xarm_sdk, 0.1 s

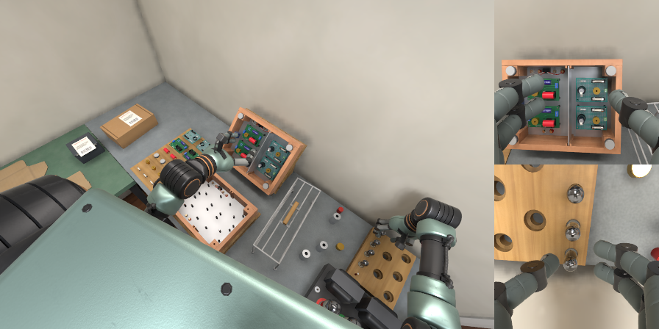R 512 -333 934, 4 -1 -100, 18 98 0, 31, tips 0 -25 145, 12 24 147, -12 24 147. L 473 219 1192, 90 -20 -38, -25 -96 -10, 59, tips 0 39 146, 12 -37 147, -12 -37 147. Base. Camera 117 31 1681, 50 24 -83, 43 -90 0
right.set_servo_cartesian([511.5, -333.1, 934.2, -179.8, 2.3, 169.9])
right.set_gripper_position(211)
right.move_thumb(0.0, -24.8, 145.3)
right.move_index(11.5, 23.5, 146.6)
right.move_middle(-11.5, 23.7, 146.9)
left.set_servo_cartesian([472.6, 219.1, 1192.3, -165.1, -66.9, -28.3])
left.set_gripper_position(399)
left.move_thumb(0.0, 38.8, 145.5)
left.move_index(11.5, -37.5, 146.9)
left.move_middle(-11.5, -37.5, 146.9)
base.move(0.0, 0.0, 0.0)

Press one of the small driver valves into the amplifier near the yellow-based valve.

right.set_servo_cartesian([542.1, -349.6, 918.1, -179.6, 6.2, 164.9])
right.set_gripper_position(215)
right.move_thumb(0.0, -25.1, 145.4)
right.move_index(11.5, 23.9, 146.7)
right.move_middle(-11.5, 24.1, 147.0)
left.set_servo_cartesian([472.2, 219.1, 1192.3, -165.1, -67.0, -28.3])
left.set_gripper_position(401)
left.move_thumb(0.0, 38.8, 146.2)
left.move_index(11.5, -37.8, 146.9)
left.move_middle(-11.5, -37.8, 146.9)
base.move(-0.1, 0.0, 0.0)
